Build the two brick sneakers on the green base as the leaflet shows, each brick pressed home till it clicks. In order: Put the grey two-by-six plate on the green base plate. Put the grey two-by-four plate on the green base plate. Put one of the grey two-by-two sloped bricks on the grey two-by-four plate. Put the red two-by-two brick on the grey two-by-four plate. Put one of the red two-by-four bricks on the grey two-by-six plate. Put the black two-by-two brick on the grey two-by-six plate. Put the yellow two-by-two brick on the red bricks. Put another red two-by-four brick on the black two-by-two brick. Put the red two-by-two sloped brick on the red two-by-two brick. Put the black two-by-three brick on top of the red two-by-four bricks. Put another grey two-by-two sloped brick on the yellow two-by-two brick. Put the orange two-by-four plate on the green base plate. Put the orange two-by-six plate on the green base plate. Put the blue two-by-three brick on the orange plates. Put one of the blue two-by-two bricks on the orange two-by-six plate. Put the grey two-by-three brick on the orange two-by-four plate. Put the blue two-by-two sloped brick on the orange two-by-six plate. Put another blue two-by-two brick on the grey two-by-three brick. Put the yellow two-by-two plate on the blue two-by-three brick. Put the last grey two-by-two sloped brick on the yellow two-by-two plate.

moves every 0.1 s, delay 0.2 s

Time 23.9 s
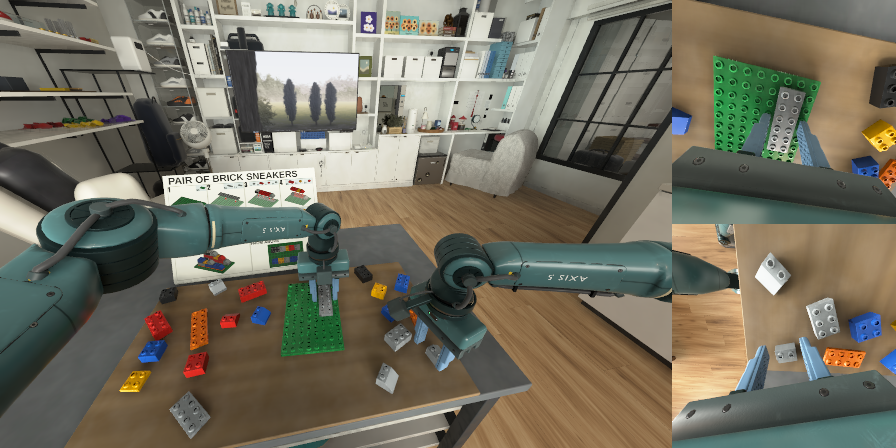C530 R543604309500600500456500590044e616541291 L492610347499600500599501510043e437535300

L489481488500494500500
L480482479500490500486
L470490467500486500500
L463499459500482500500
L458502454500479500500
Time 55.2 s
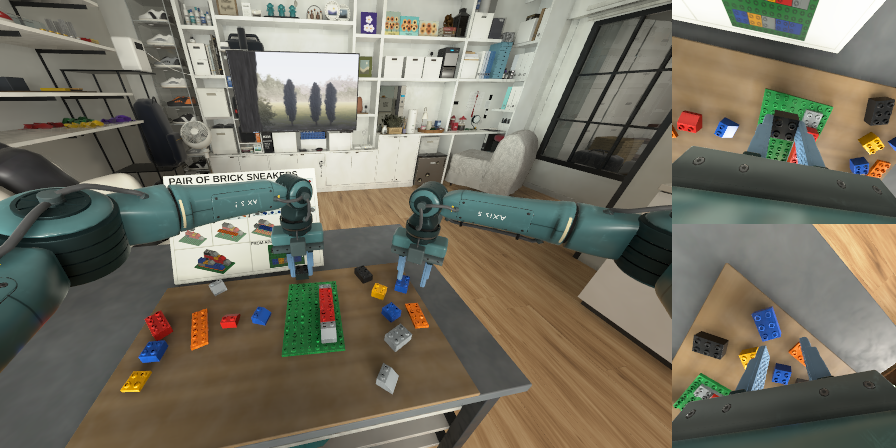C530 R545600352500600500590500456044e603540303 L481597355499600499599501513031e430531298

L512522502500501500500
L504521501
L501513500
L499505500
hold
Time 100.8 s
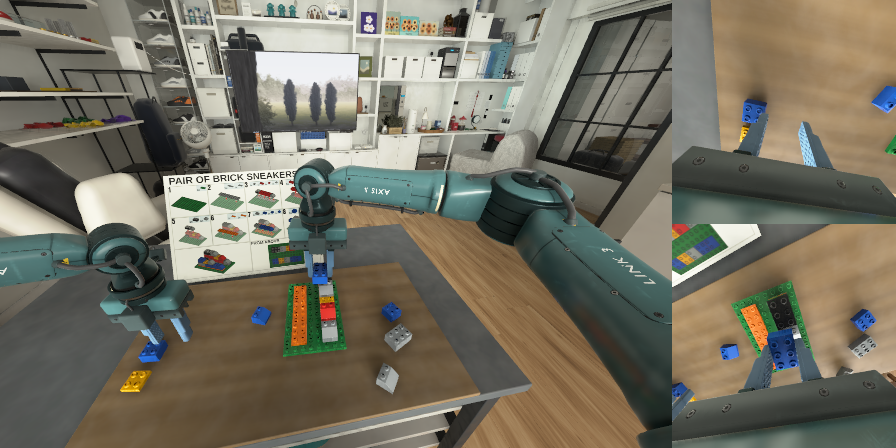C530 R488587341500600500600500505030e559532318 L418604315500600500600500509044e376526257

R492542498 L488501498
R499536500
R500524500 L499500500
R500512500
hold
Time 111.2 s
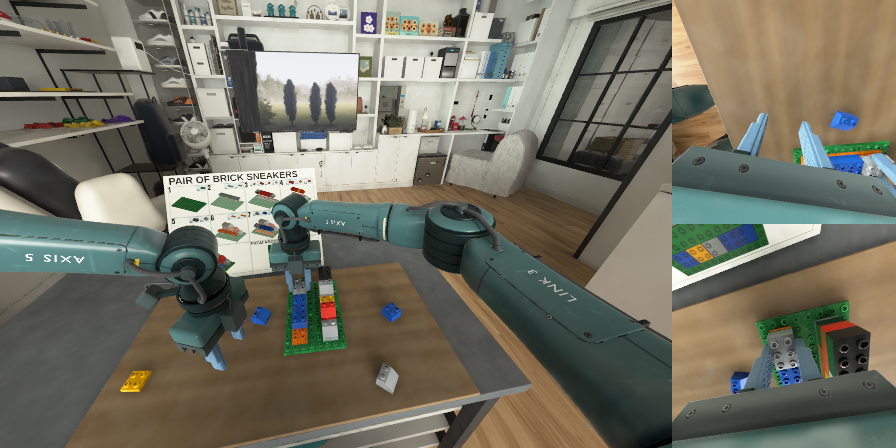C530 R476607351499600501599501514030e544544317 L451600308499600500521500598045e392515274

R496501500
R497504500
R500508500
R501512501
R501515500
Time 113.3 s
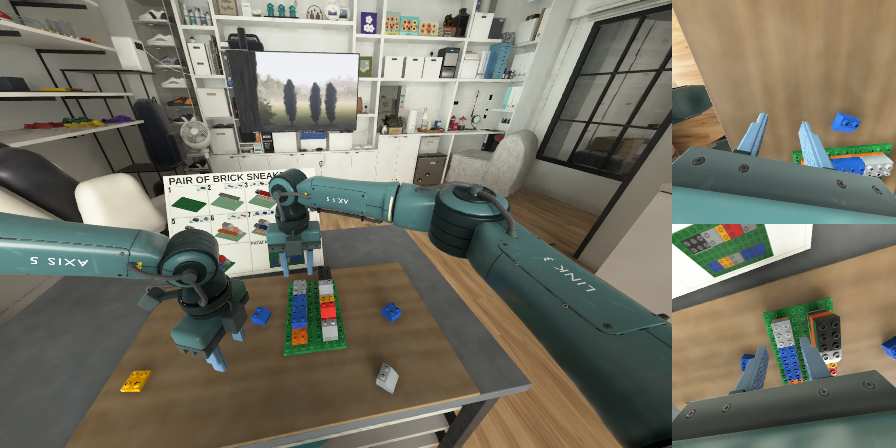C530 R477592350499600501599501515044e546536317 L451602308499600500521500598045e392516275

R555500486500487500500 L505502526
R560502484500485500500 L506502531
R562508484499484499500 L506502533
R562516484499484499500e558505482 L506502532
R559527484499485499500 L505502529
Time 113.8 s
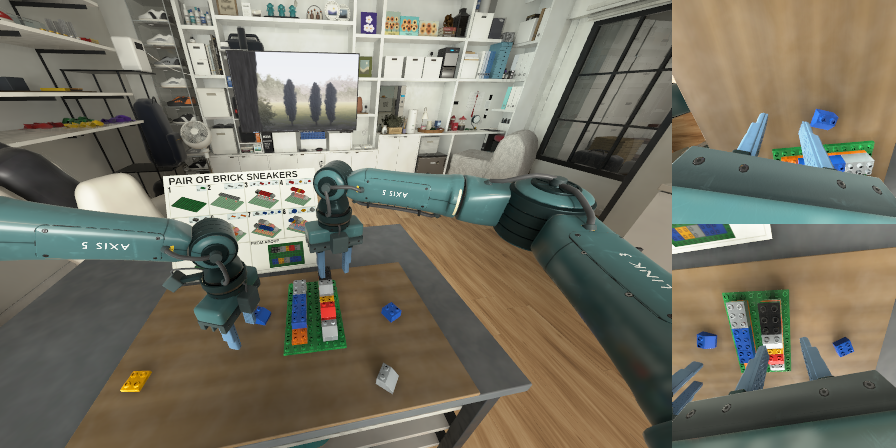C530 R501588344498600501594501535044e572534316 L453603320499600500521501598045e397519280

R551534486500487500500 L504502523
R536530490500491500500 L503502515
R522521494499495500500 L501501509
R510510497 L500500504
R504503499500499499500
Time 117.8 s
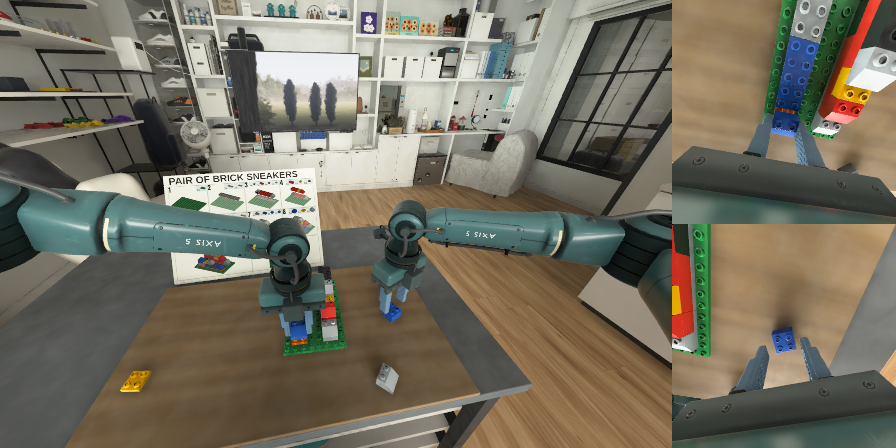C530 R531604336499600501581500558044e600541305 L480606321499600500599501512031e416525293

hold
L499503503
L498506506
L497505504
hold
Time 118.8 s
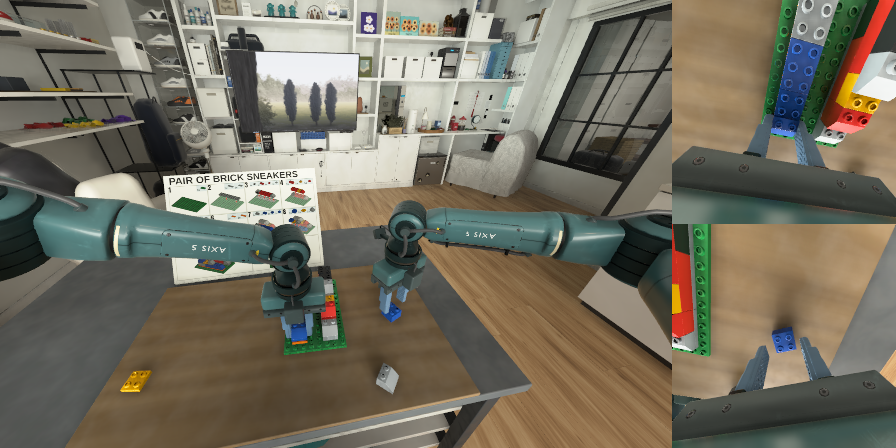C530 R531604336499600501581500558044e600541305 L480608322498600500599502513031e417526294

hold
hold
hold
R500511501 L499505499499500500513
R500521501 L499500499
R500520500 L500499499
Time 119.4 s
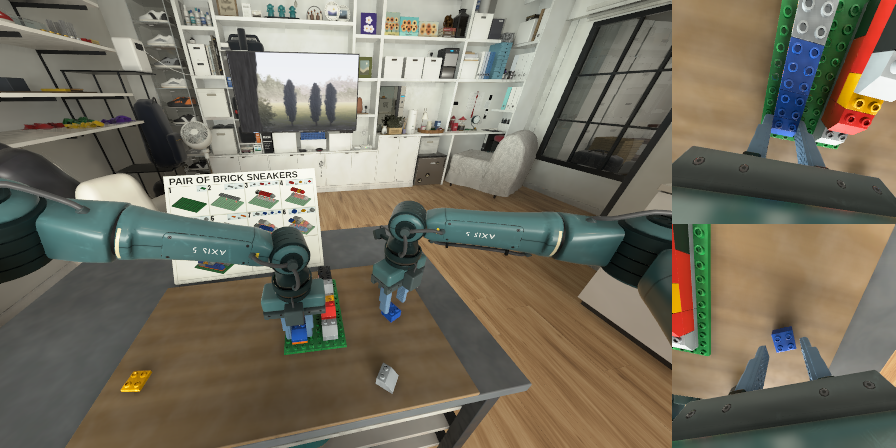C530 R531604337499600501581500558044e600541305 L480609323499600501599501513031e416527294

R500511500500501501460
R500505500500501501460
R500502501500500500460
hold
L500498500
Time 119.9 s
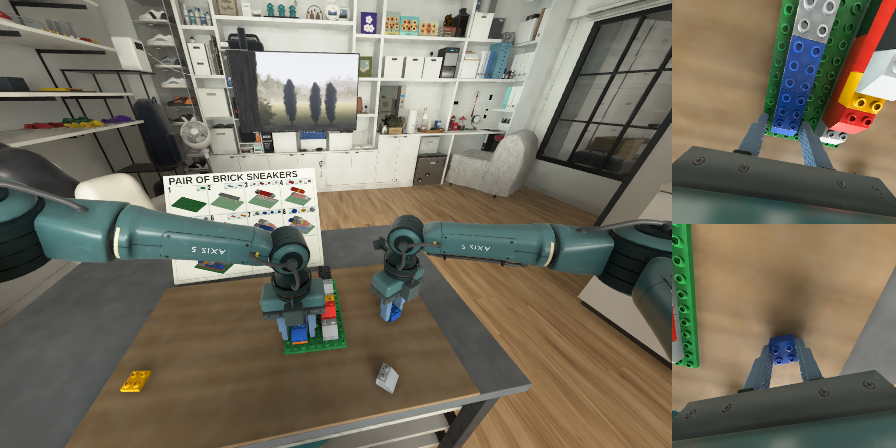C530 R531611336498600500582501558031e600545305 L479609322499600500599501513044e416527294

L500491500
L500484500
L498481500
R500499500 L495482499500500500486
R499493500 L486488496500501500500
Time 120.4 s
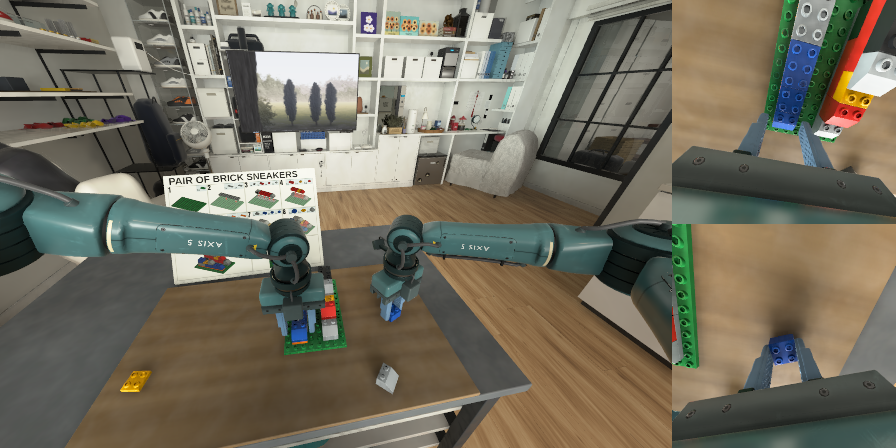C530 R531611337499600500581501558030e599545305 L479604322499600500599501513044e416525293

R496486501500501500500 L475496492
R486477504500503500500 L461501489500501500500
R476471507500506500500 L450503486500502500500
R462467511500509500500 L442504483500503500500e453499466
R451467514500512500500 L438504482
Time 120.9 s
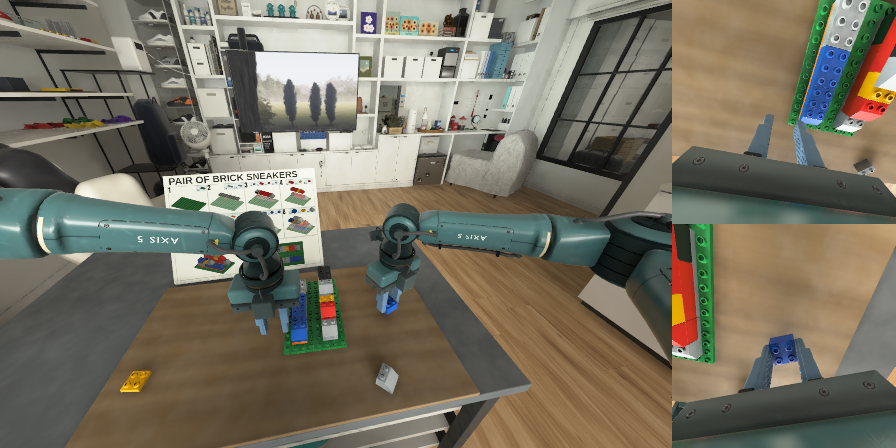C530 R527604338499600501583501556030e598543306 L466601318499600500599501511030e405522287

R443469516500514500500e446481520 L437503482500502500500
R440473518500515500500e439483517 L438504482500503501500
R440482518500515500500 L439504482500503501500
R441493517500514500500 L440503482500502501500
R448504516501512500500 L446503484500502501500
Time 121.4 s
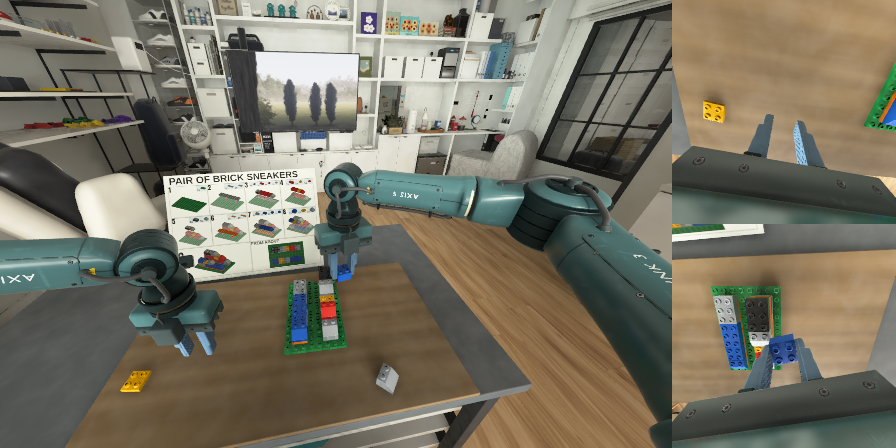C530 R499588346499600500594501534030e573534316 L434603308499600500600501506030e381524265

R458514513501510500500 L455504487
R473525509501507501500 L469503491499501500500
R483532506501505501500 L481501495
R493529504 L491500498
R498519502 L497500500500500501500
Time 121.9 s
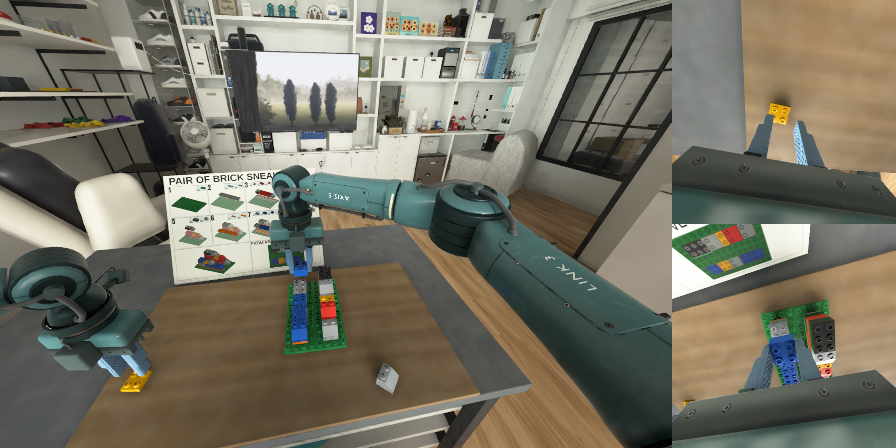C530 R477594352499600500599501516030e545536317 L410604300500600500600500503030e369532242

R501509500 L500500500
hold
R501501500
hold
hold
R499503500
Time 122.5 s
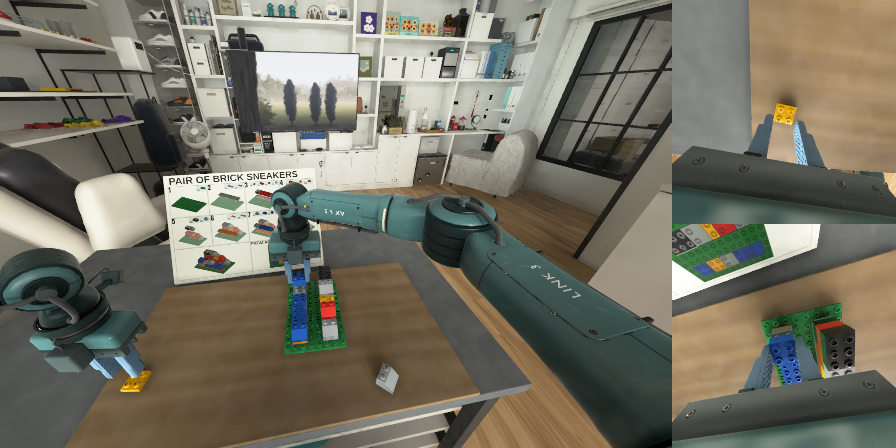C530 R476601353499600501599501514030e543541317 L409604300499600499600501503030e368533240

R499506500
R501505502500499500500
R502502504
R500501502
R498501499
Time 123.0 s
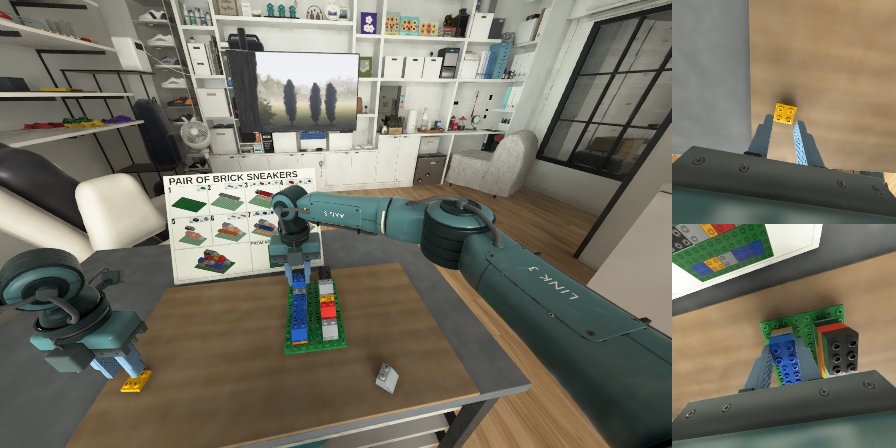C530 R476603353499600500599501515030e542542317 L409604300499600500600501503030e368533240

R499506499
R500512499
R500512499
R500510499
hold
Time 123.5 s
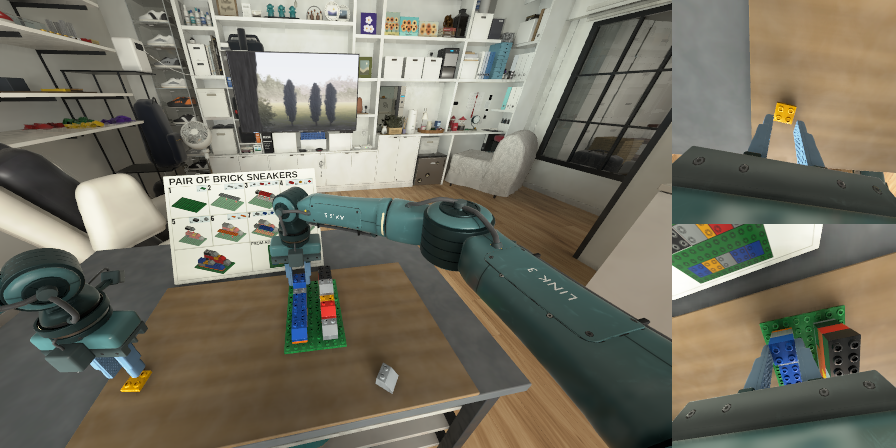C530 R476604354499600501599501515030e542543318 L409604300499600500600501503030e368533240

hold
R500505499500500500514 L500512501
R500501499 L500522501
R499500499 L500520501
L500511500500500500470
R500498500 L500505500
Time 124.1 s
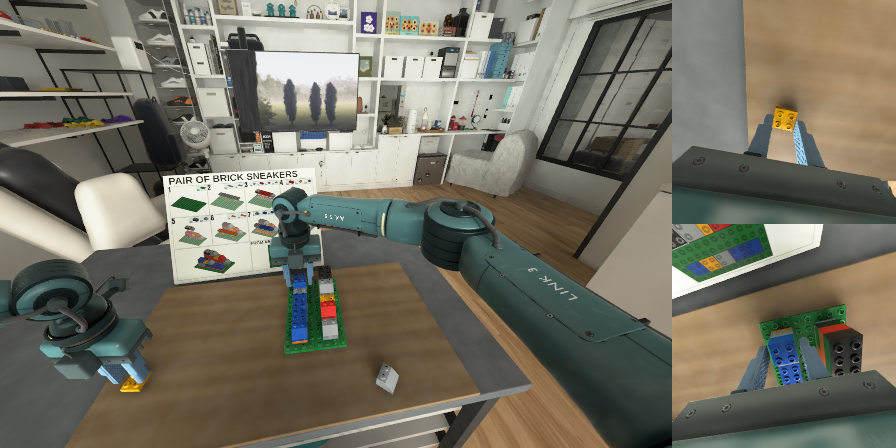C530 R476604353499600501599501515044e543543317 L409610300499600499600501503030e368534241

L500502500
hold
R500499501
R500493501
R500485500
R500475499
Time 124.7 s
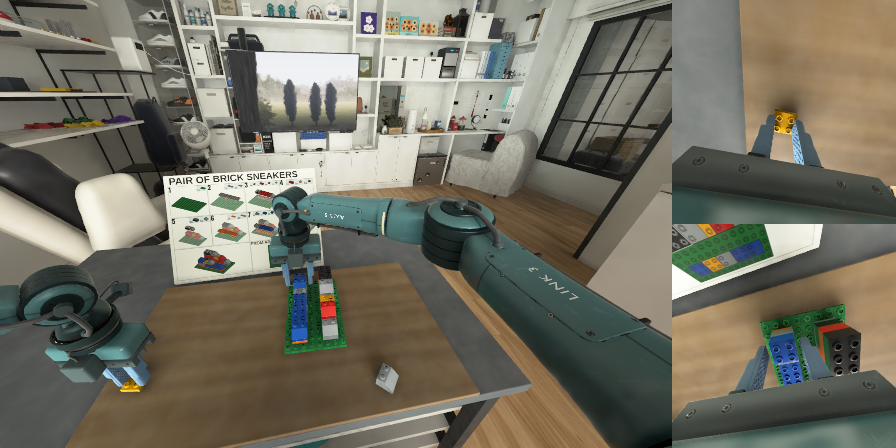C530 R476603353499600501599501515044e543542317 L409612300499600499600501503025e368535242

R502470497499498500500 L500501500
R508472490499495500500 L502495501
R516481482500492500500 L505486503
R525490473500487500500 L516475510
R532496465500482500500 L529469518500499500500
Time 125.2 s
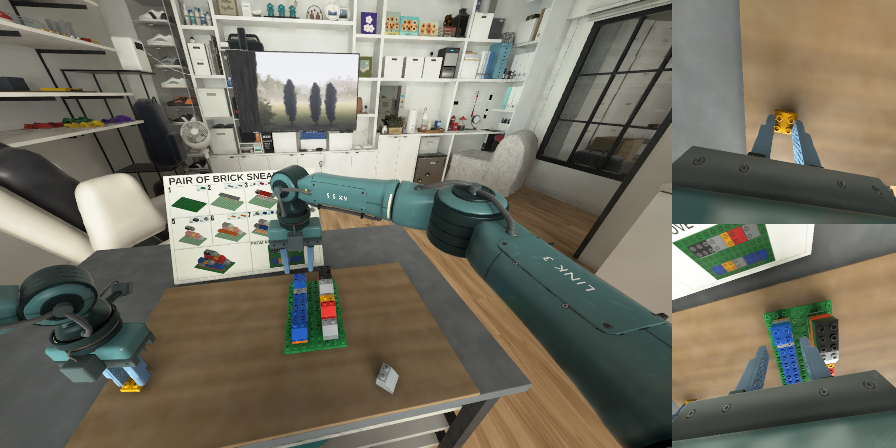C530 R477591351499600501598501518044e546536317 L409611300499600499600501503025e368535242

R538501458500479499500 L541473527500498500500
R541504453500478499500 L550480533500498500500
R543509451499477499500 L554490535500498500500
R544515451499476499500 L555496535500497499500
R543520452499476499500 L555500535500497499500e543493548
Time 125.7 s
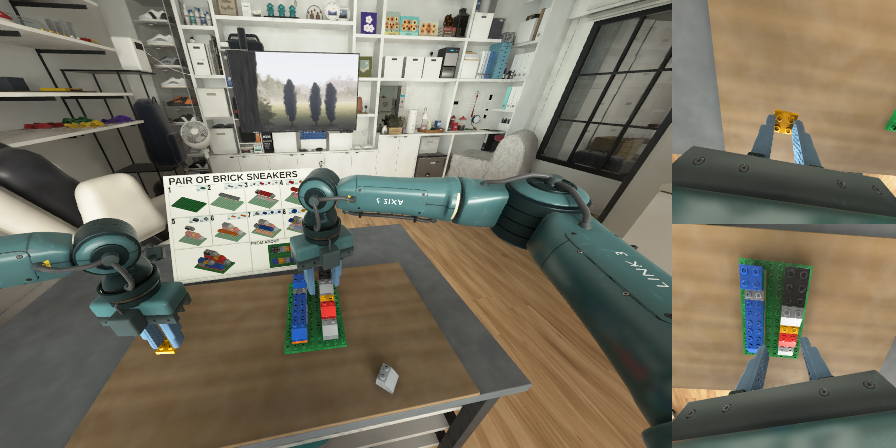C530 R495589332499600502587500549044e570534317 L426598312499600499600501505025e376527259

R540523454499478500500e540510484 L554500535
R535524460499481500500e535508484 L555500536501498500500
R528522468499484499500e527509487 L554501535501497500500
R519517478499489499500 L551505534
R512511487499494500500 L545508531501498499500
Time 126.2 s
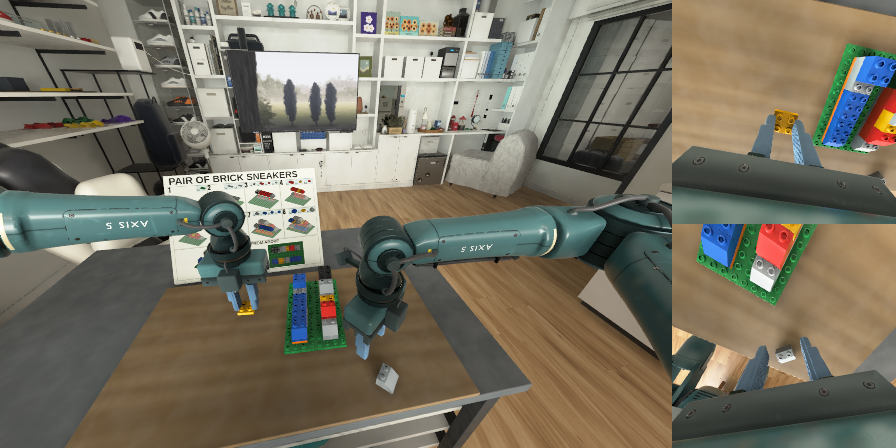C530 R517598307498600501561500579044e593538309 L455596331498600499600502509025e400524284

R506506494499497500500 L533511522
L520511514
L508507507
L502503503
hold
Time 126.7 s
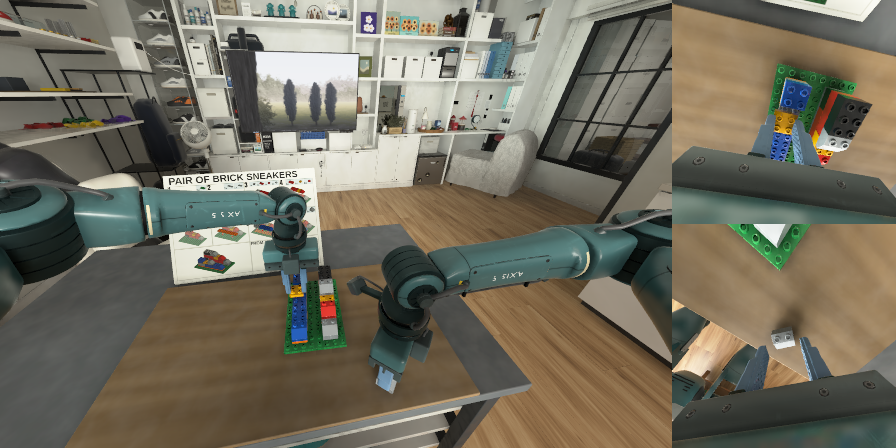C530 R523604301499600500551501586044e598541306 L476601345499600500599501513025e422529296

hold
hold
hold
L499500500
hold
L499500500
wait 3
L500503502
L501505504
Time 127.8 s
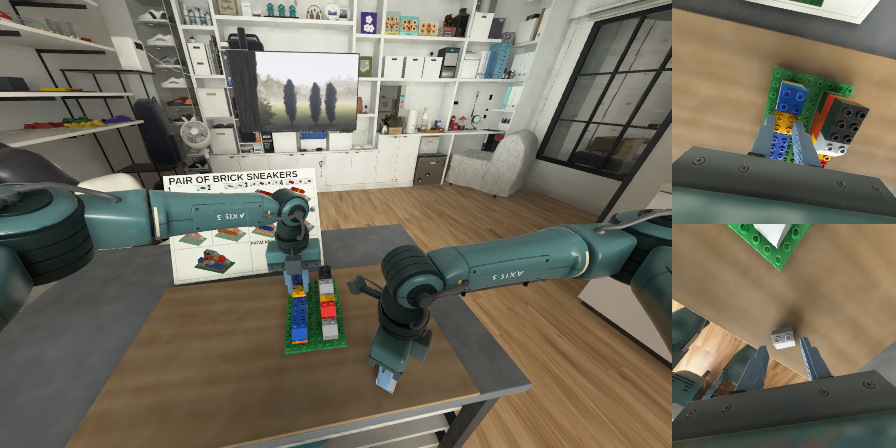C530 R523604301499600500551501586044e598541306 L476601346499600500599501512025e423530296

L503504503
hold
L499500500
L496501500
L497506499
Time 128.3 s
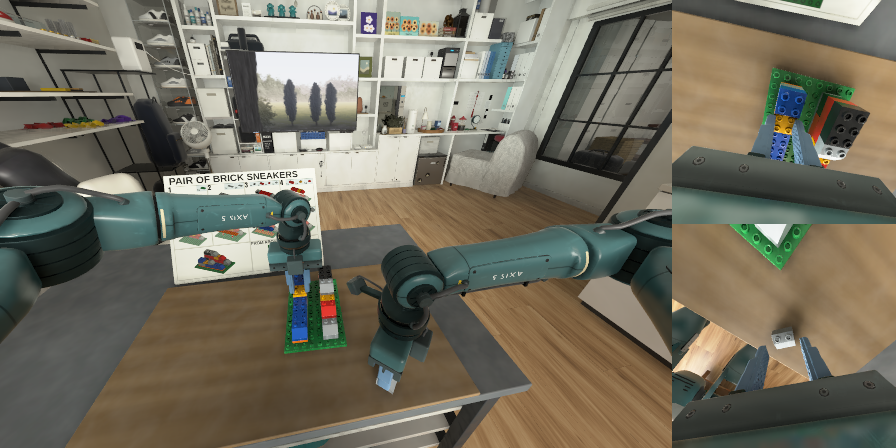C530 R523604301499600500551501586044e598541306 L477603347499600500599501512025e424531297

L499512499
L500513499
hold
hold
R500512501 L500505499499500500519
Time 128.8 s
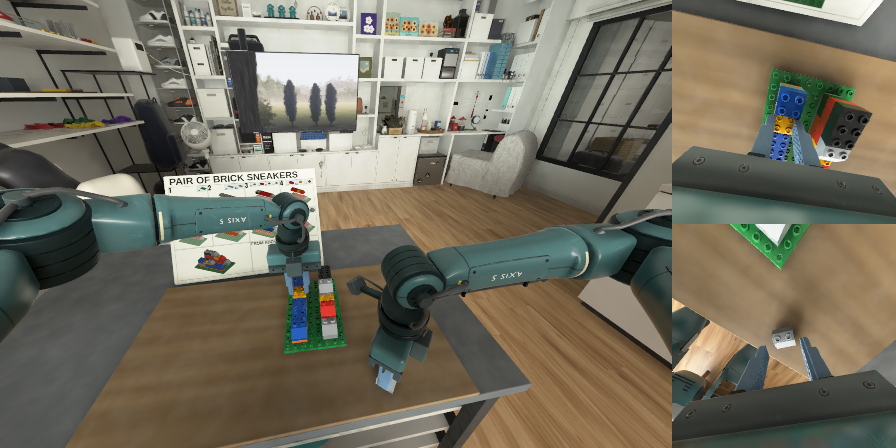C530 R523604301499600500551500586044e598541306 L476604347499600501599501513025e423531297

R500523501 L500501499
R500521500 L500500499
R500512500501499500460
R500505500501499499460
R500502500500500500461
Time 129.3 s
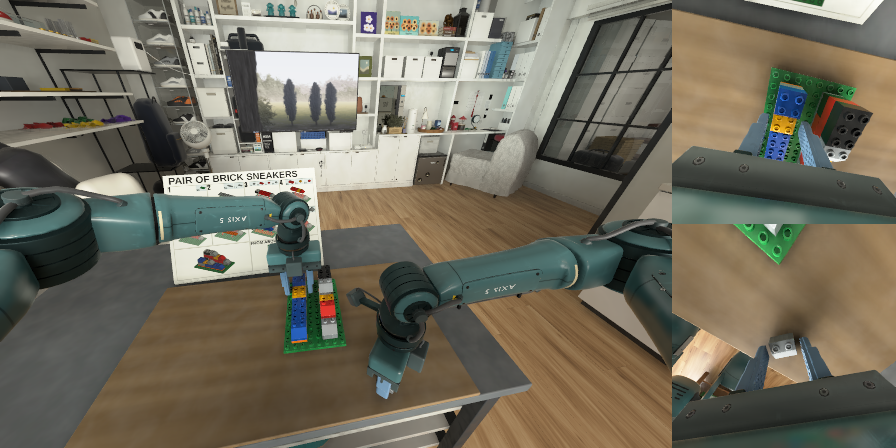C530 R523611301499600500551501586044e598545306 L476603346499600500599501512044e423531297

hold
L500498500
L499493499
L495486496
L485479487
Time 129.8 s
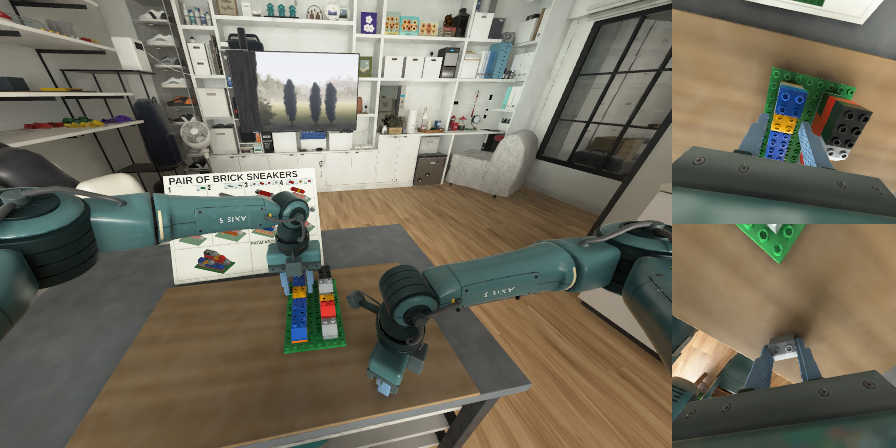C530 R523611301499600500551500586031e598545306 L476603346499600500599501512044e423531297

R500500500 L474473477500500500540
R499495501 L462469468500500500540
R496488503500502500500 L454469461500500500540
R489479509500506500500 L451471458499500500540e449481460
R481473515500511500500 L450475457499500501540
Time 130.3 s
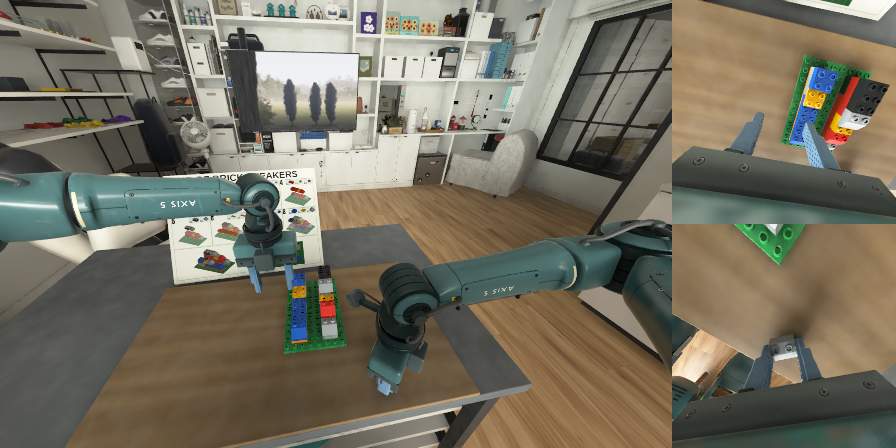C530 R522610301499600500551500586031e598545306 L463590335499600501599501513060e409523290

R470471524500517500500 L452484459499500501537
R461472531500522500500e462483517 L457493463
R454473536500526500500 L467499472
R452475539500528500500 L479501483
R451484540500529500500 L490501492
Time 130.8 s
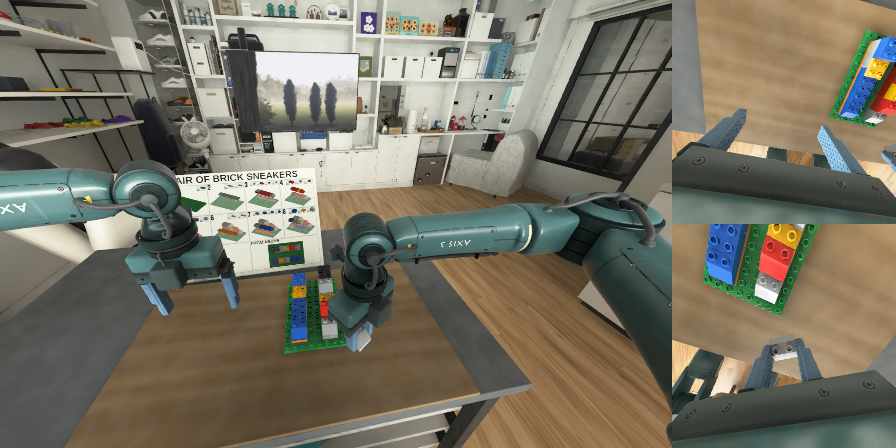C530 R508596313499600500574500567031e586538312 L439580314499600500599501513105e385518267

R452493539501528501500
R459499534501524501500
R467502528501520500500
R477512520501514500500
R487522512501508500500
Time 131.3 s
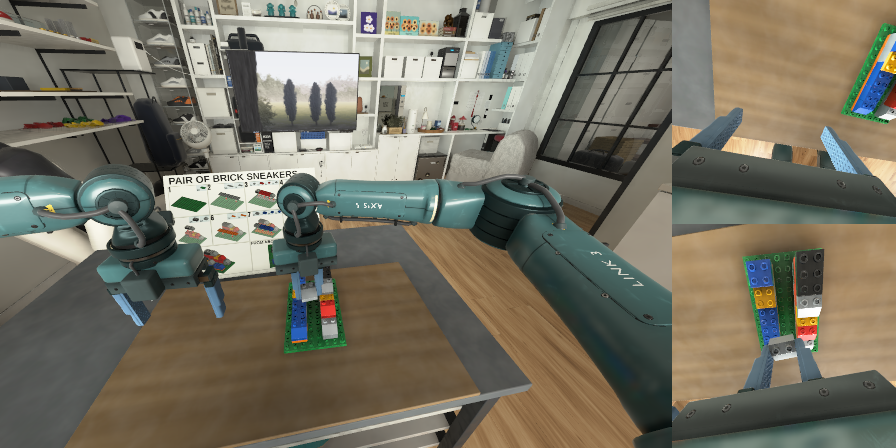C530 R483590332499600500597501524031e560534318 L436580310499600500599501513110e380519261

R495528506
R499526502
R500516500
hold
hold
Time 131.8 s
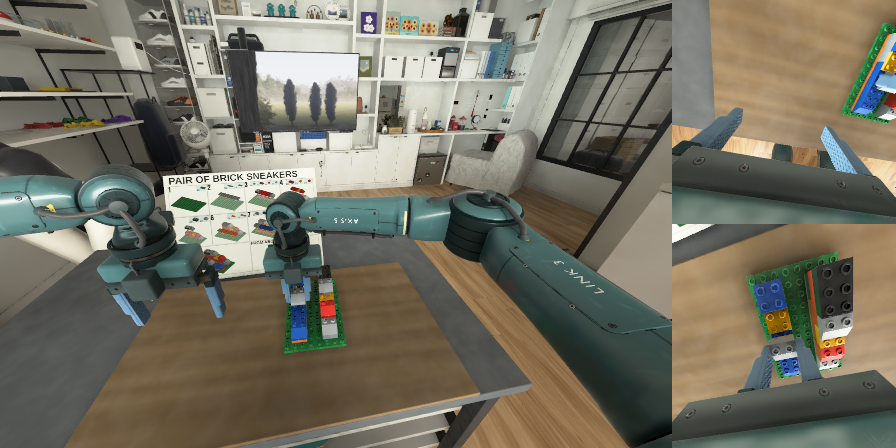C530 R478601337500600500599500514031e551540318 L436581310499600499599501513110e380519261

hold
R500504503
R499506505
R501505504
R502501502
R500500500
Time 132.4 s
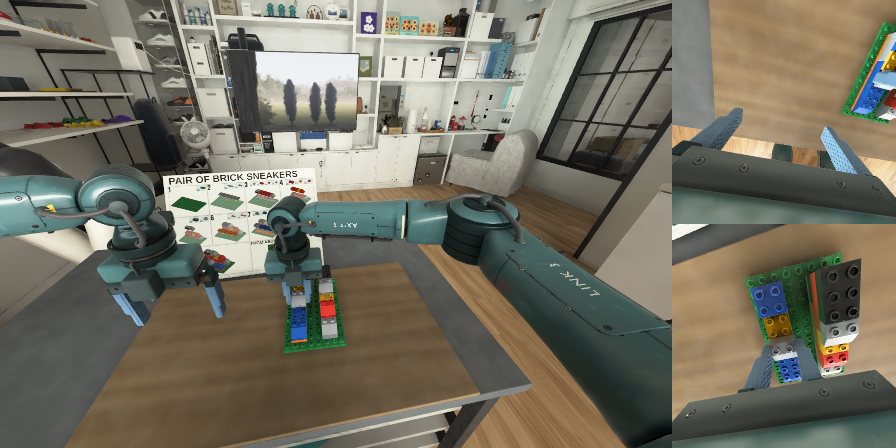C530 R478603338499600500599501514031e550541318 L436581310499600499599501513110e380519261

R496501499
R497506498
R500512498
R502512498
hold
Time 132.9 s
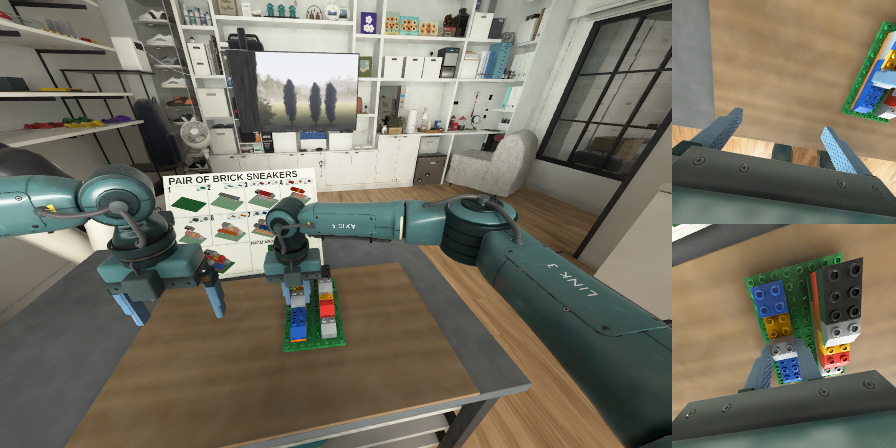C530 R477603338500600501599500514031e550541318 L436581310499600500599501513110e380519261

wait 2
R501505499499500500513
R501501499
R501500499
R500496499
R500491499
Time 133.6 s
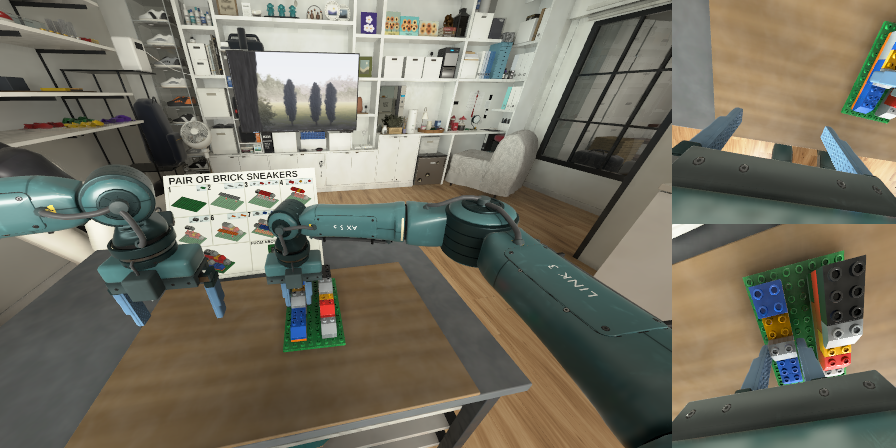C530 R478604338499600500599501514040e550542318 L436581310499600499599501513110e380519261

R500484500
R501475500
R505468500500499500540
R517465499500499500540
R531466499500500500540
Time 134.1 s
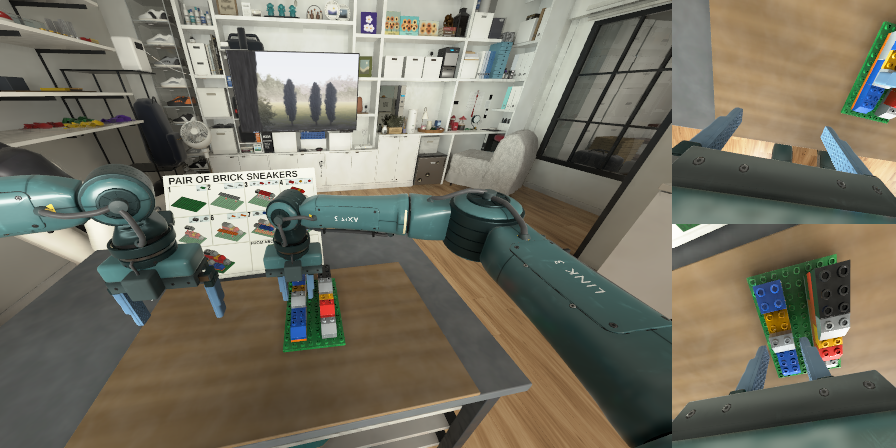C530 R478597338499600500599501514044e551538318 L436580310499600500599501513110e380519261

R547468498500501500540
R557474497499500500540
R563484498499500500535
R564496498e558499483
R561502498e553501480
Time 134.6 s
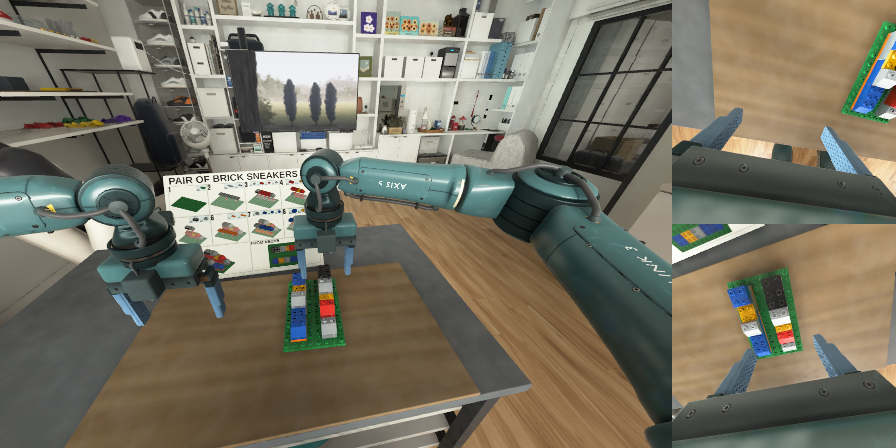C530 R497580337499600501599501514084e570530316 L436581310499600499599501513110e380519261

R553504497
R538504498
R523503499
R511502500
hold
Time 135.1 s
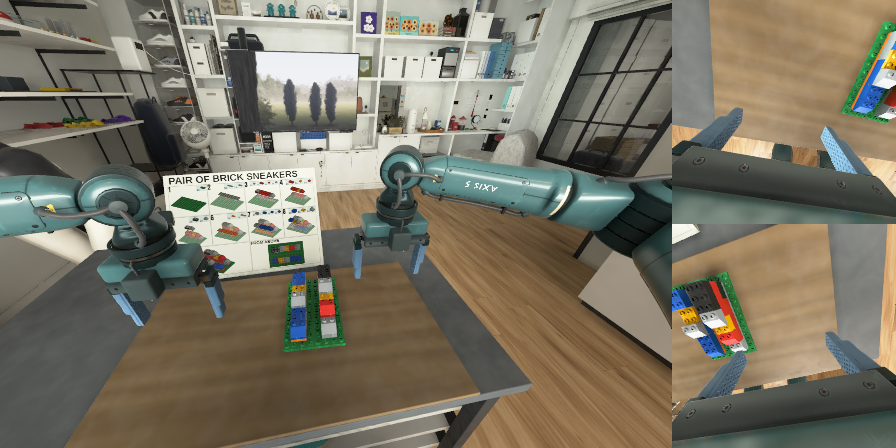C530 R526580336499600501599501514110e596531306 L436580310499600499599501513110e380519261

hold
hold
hold
hold
hold
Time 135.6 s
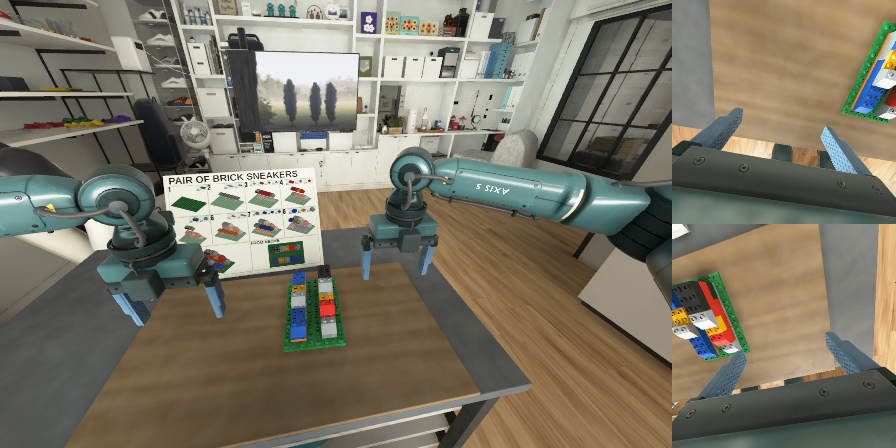C530 R529580336499600500599501514110e598532305 L436580310499600500599501513110e380519261

hold
hold
hold
hold
hold
